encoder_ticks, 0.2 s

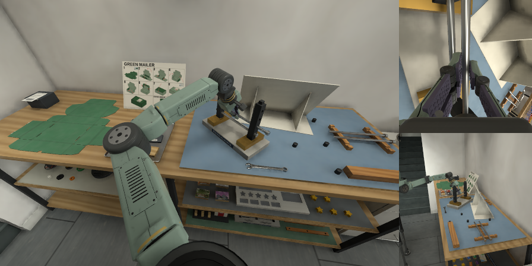R joints -40 93 77 92 92 68 87, 863 -153 148, 41 -40 -82, 51 -64 57, 10. Torso joints 602. Base. Camera 240 2 560, 75 3 -66, 3 -100 0
1593,3103,2922,3097,3092,2826,3037,10,602,0,0,2048

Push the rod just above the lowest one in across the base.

1589,3106,2923,3121,3101,2823,3015,0,602,0,0,2048
